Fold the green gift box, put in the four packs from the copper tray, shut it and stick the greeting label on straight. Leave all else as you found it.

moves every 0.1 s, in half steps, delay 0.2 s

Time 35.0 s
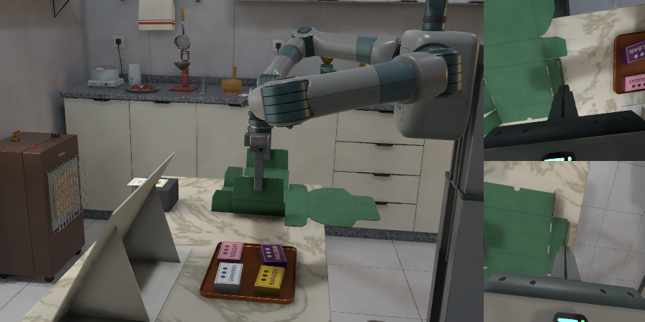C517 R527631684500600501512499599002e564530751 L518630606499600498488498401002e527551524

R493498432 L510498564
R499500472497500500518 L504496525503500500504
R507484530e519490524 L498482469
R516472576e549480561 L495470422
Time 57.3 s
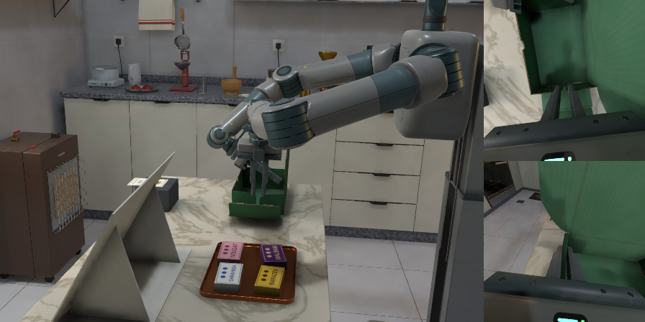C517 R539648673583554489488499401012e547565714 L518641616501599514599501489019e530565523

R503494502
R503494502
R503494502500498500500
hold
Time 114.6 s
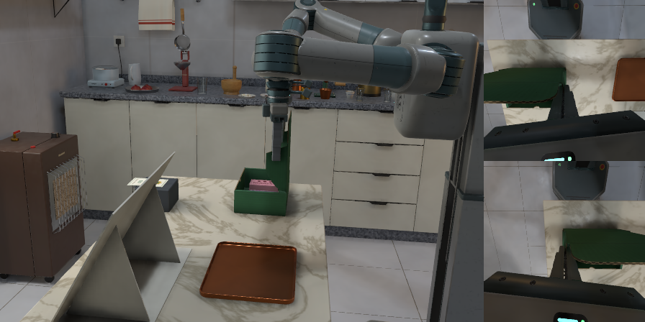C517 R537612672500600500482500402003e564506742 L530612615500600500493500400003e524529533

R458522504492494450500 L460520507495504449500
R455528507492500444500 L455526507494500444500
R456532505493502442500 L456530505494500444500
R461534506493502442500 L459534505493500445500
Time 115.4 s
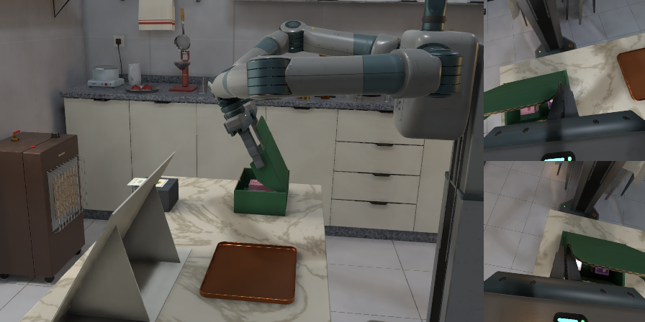C517 R524621673556583493493496400004e548532727 L517621618556582493481504402003e520547550

R479552502496500472500 L478554503496500472500
R489532502498498486510 L489534502498500486500
hold
hold
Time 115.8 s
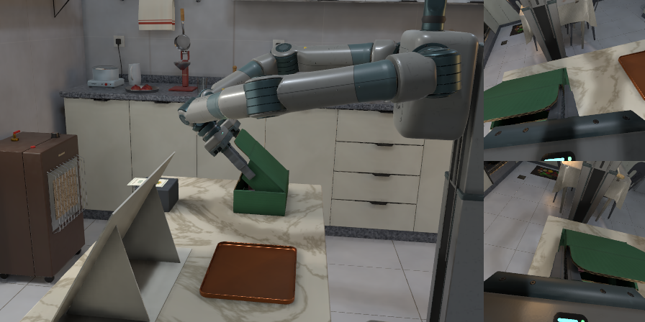C517 R520630673571570490492494401003e543549712 L512629619572569491483505402003e520559565

R504500501502500501500
R503500500
R480488503
R448470506
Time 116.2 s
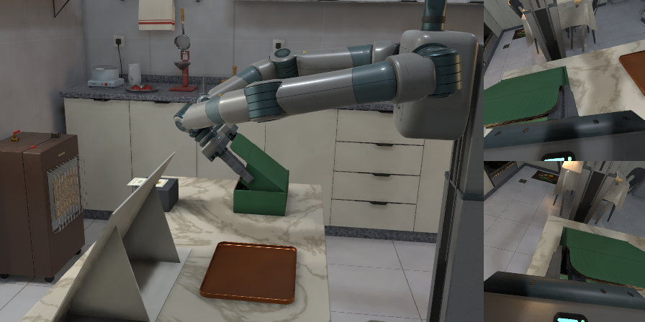C517 R519630673572569491493494400013e543550711 L512630619572569491483506402003e520559565

R427456508502500511500
R423454510503500522500
R444456538504500525500
R473462577503498517515
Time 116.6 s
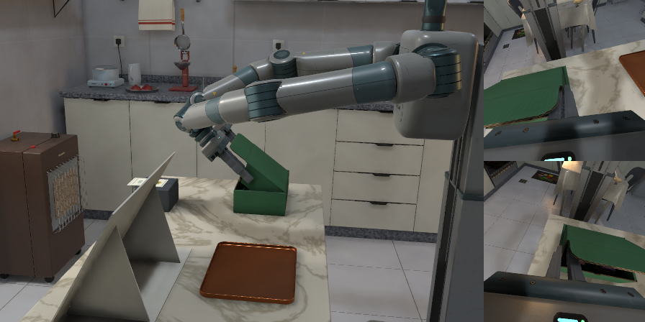C517 R511626674570571491492494400013e541549704 L512630619572569491483506402003e520559565

R495454584497484515500e513448557
R508436560487462518524
R511414526481444523500
R512402504477434525515 L504500498
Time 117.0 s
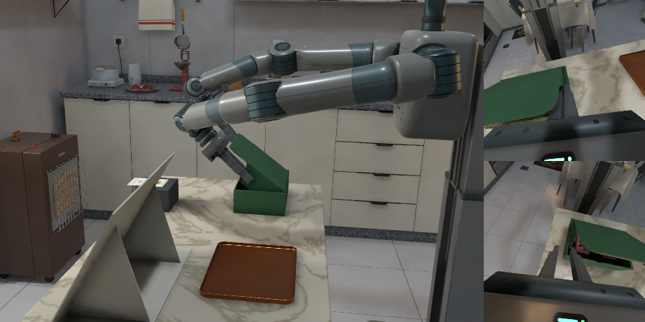C517 R505619685562578494498494400041e543539713 L512630619572569491483505402003e520559565

R513398492475432527500
R514404488475432527516
R521424475475432527500
R529448461475432527515
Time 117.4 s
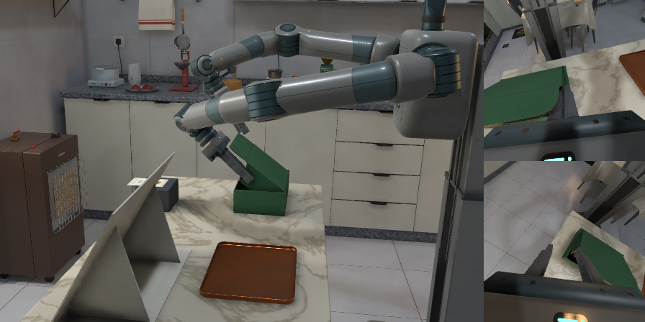C517 R507604686550587504536483408073e548522723 L512630619572569491483505402003e520559565

R539478444477432525500e523468532
R547502430475432524516e518482526
R553520422475432524500
R555526416474432525516
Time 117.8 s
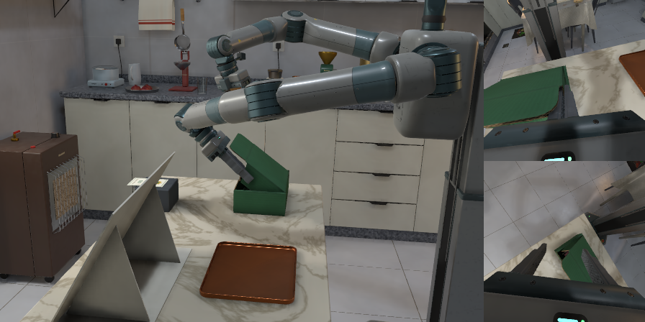C517 R511596679533594508571481433104e553515729 L512630619572569491483505402003e520559565

R555528416474432525500
R556528414474432525500
R543522435480448520500
R527512460487470510500
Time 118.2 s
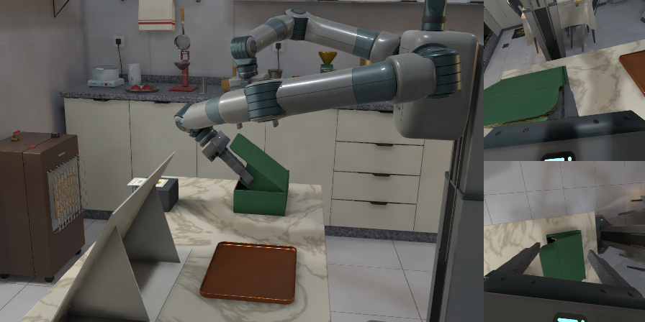C517 R520600666516599504594486469122e555515733 L512630619572569491483505402003e520559565

hold
hold
hold
hold
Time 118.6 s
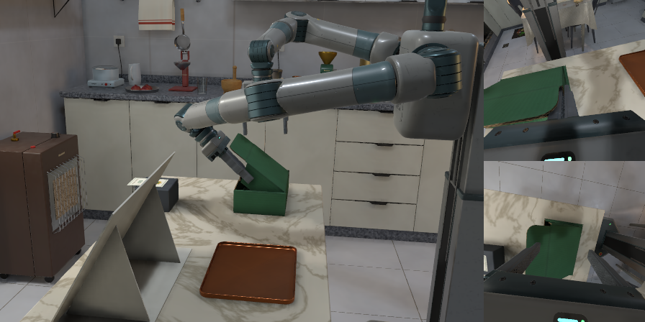C517 R524603659508600499599492488122e555517734 L512630619572569491483505402003e520559565

R486516502 L507500498499500502510
R472530504 L504496498
R475530504 L478482503
L444464508500500503500
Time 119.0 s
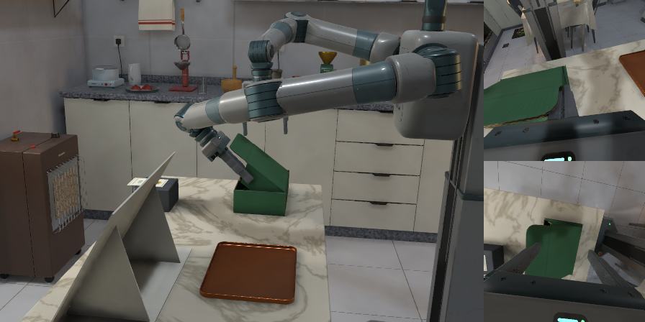C517 R523604659509600499599491488122e554519734 L513630619572569491483505402013e520559565

R496506502 L424454511502500514500
L425456504504502525500e495450534
L446464462504502525500
L469474425503500517500
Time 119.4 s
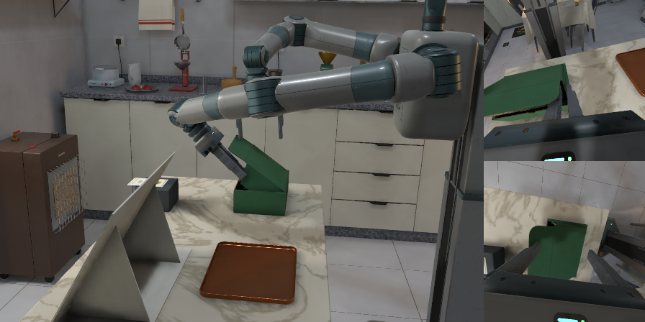C517 R520607660509600499599491488122e553520733 L502625620567573491482505402013e520554571

L504488421503498517500
L532498447503498522500
L552500474503498530500
L562500486503496532500
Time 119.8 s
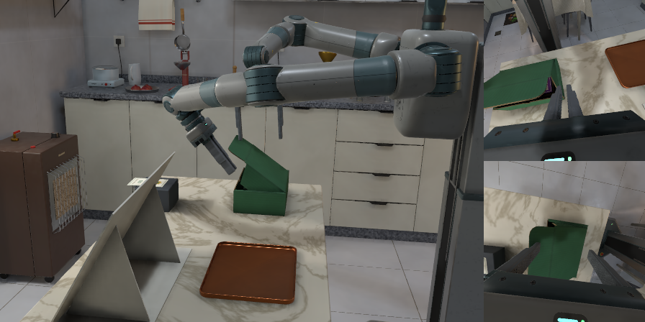C517 R520607660509600499599491488122e553520733 L500622609558581493482504402013e519548555

R503498500 L575500493503496537500
L585502493505496541500e519462407
R497506500 L596504494504496545500e523458415
R486522502e493516492 L606504494506494549500
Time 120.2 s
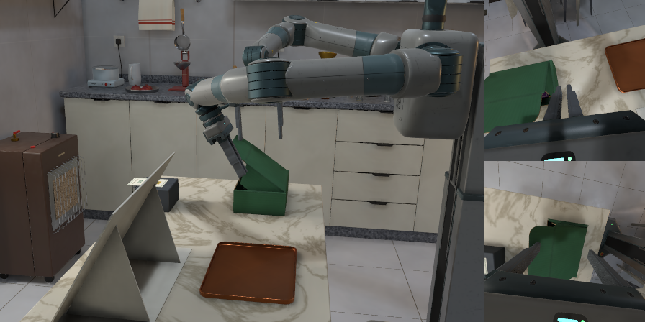C517 R520607660509600499599491488122e553520733 L509623608543590494483502401013e522541537

R476536502 L612506503506494552510
R472546504 L613508522508494553500
R472550504 L603512549508496550537
R474554505 L585512583507498540500
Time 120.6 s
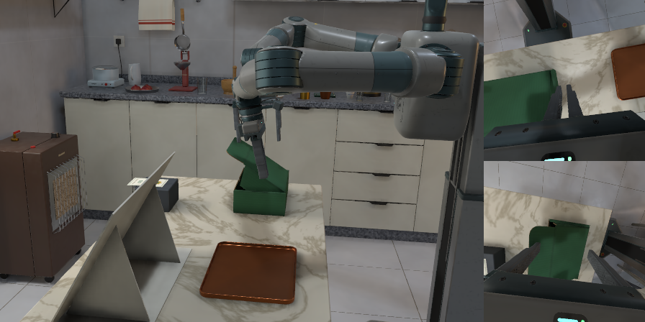C517 R517612660509600499599491488122e552523732 L528624607510599498486499401023e525534527

R476554505 L565514608506498532527
R479556505 L551516622505500526500
R482556504 L544516629505500524528
R485558504 L541516630504500525500
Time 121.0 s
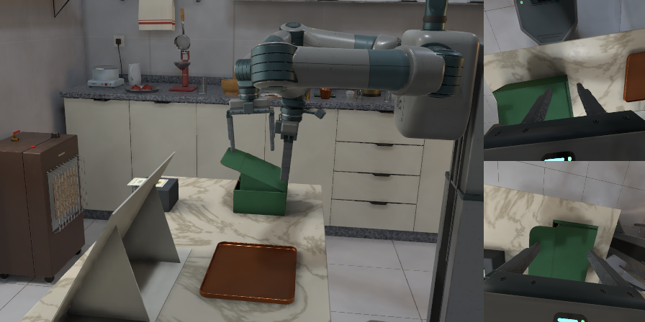C517 R512621660509600499599491488122e550529730 L540627623488599501487500401078e520536546

R489558502 L530524614503500522504
R492558501 L508540583
R494550501 L492542548501500508500
L487530520502500504500
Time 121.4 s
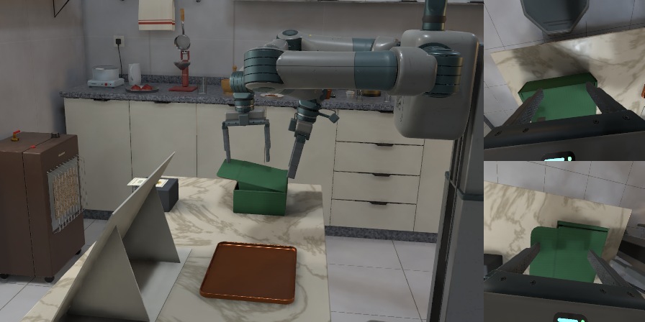C517 R510631661509600499599491488122e549536728 L545631643476597502487499401109e519542572

hold
R501502498
L501500498
hold
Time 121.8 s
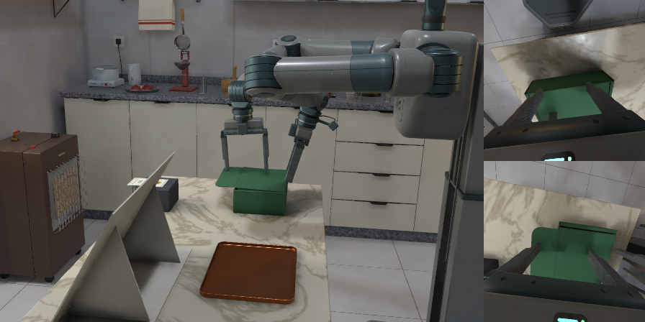C517 R509635661509600499599491488122e549538728 L543635646474597503487500401109e519545575

hold
R503498500500500500500
hold
L501498498
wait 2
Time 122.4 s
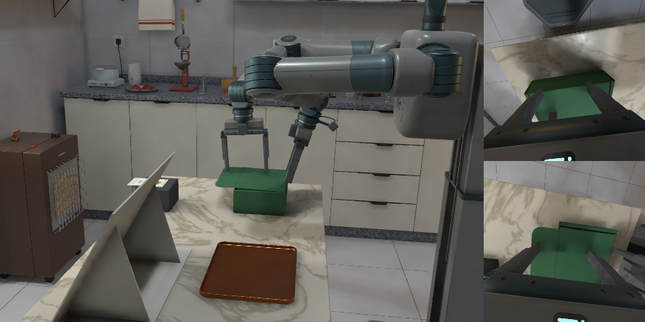C517 R509635661508600499599491488123e549539728 L543635645474597503487500401109e519545574

R500500500 L500518500
R497502500501498498500 L499534502500498500500
R494512501500498490500 L499534502
R494524501498498479500 L499520502
R503530500495500466500
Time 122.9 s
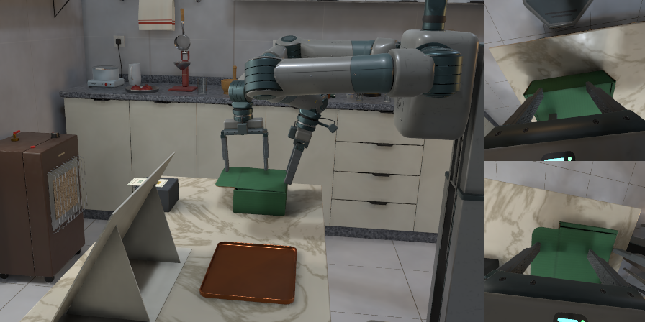C517 R509635661509600499599491488122e548539727 L543638646474597503488500401109e519548574

R512530497494500461500
R524530495494500461500
R531526495495500464500
R539522494495500469500
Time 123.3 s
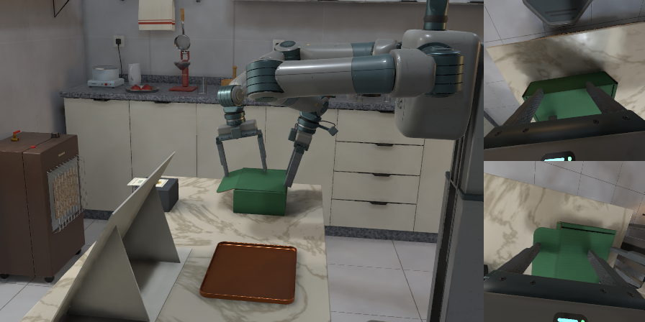C517 R509639661526596497596473489122e546547721 L543638646473596503488500401109e519548575

R538518496496500475500
R514516498499498484500
R486512502500498493500
R462508504502498501500
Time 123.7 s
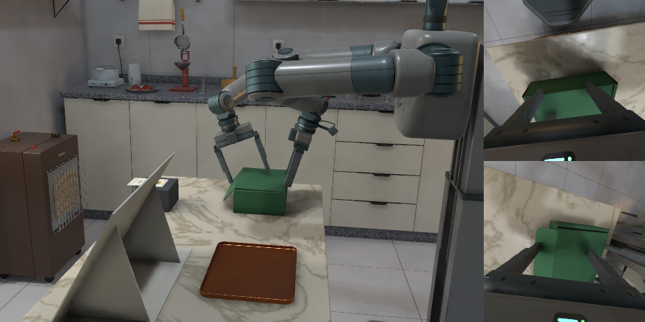C517 R512640661538592495592461489123e545550718 L543638646473596503488500401109e519548575

R448504506501500506500e487504463
R456498505501500506500
R478496503
R509496502500500497500
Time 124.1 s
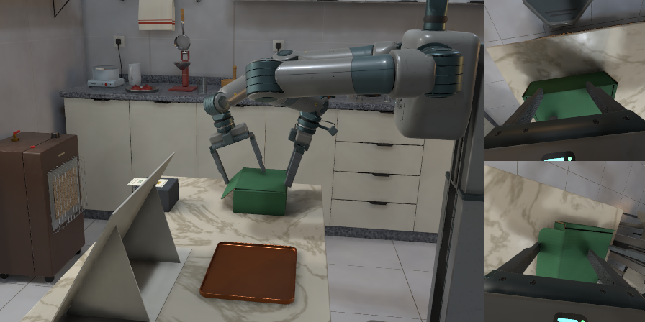C517 R505641661536593496593464489123e544550714 L543638646473596503488500401109e519548575

R531492498499500492500
R548478496499500494500
R555464493500500500500
R551448495500500500500
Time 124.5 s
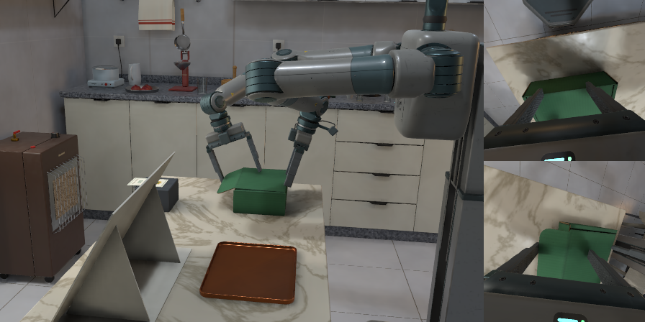C517 R507640661538592495592462489124e544550715 L543638646474596503488500401109e519548575

R545446496499500494482
R538456496499500482500
R535474496497500473474
R527494497498500486500
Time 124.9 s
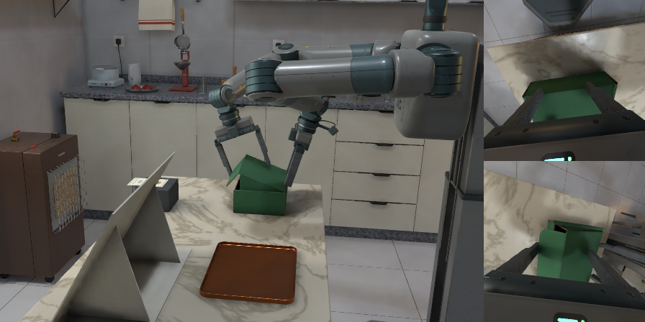C517 R514632660539592495591461490107e546544720 L543638646473596503488500401109e519548575

R517508497500500507490
R508512499503500522482
R503516500504500528500
R497522500503500532500e510476527
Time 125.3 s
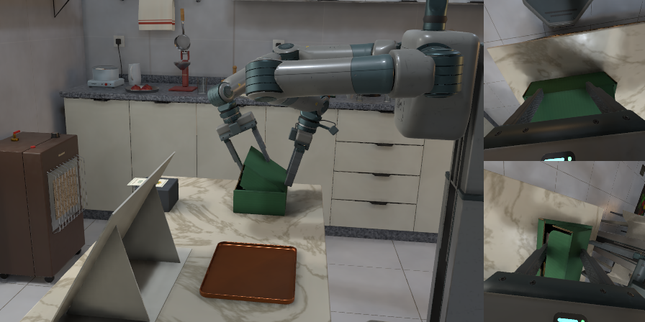C517 R517631660543590495589457490077e546544721 L543638646473596503488500401109e519547575

R494514501503500532500e511472528
R492512501504500535500 L497514500
R489512502504500535505
R486514502503500530500
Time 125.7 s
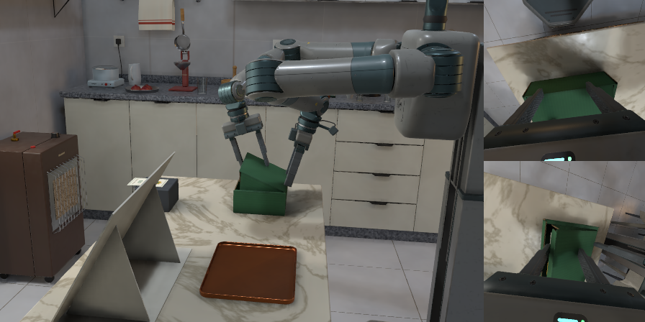C517 R516633660528596497595472489072e548540726 L543638646473596503488500401109e519548575

R482516504502500521514
R480524503500500507500
R480530503500500497505
R486538502500500493500
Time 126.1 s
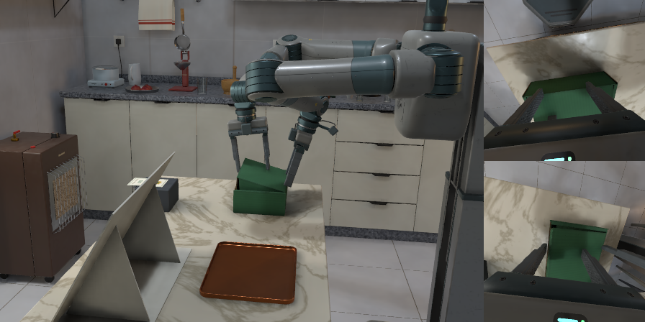C517 R514636660513599498598487488090e549539728 L543638646473596503488500401109e519548575

R492540501499500494500
R496528499
R498516499
hold
